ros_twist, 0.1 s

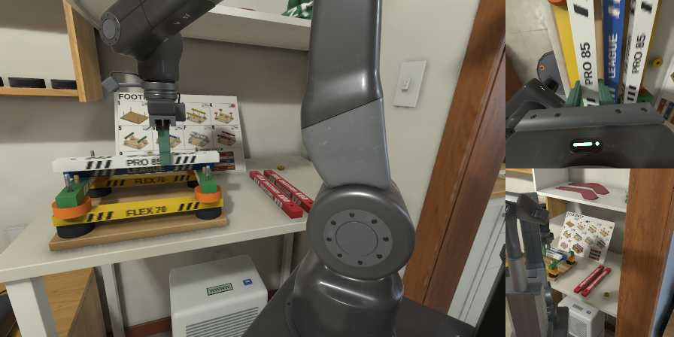R 453 16 144, 0 0 -100, 82 -58 0, 29. Base. Camera 12 324 286, 54 -79 -30, -82 -58 4

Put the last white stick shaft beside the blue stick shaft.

twist: {linear: {x: 0.002, y: 0.000, z: -0.023}, angular: {x: 0.00, y: 0.00, z: 0.00}}
gripper: {position: 0.020}
cmd_vel: {linear: {x: 0.000, y: 0.000}, angular: {z: 0.00}}
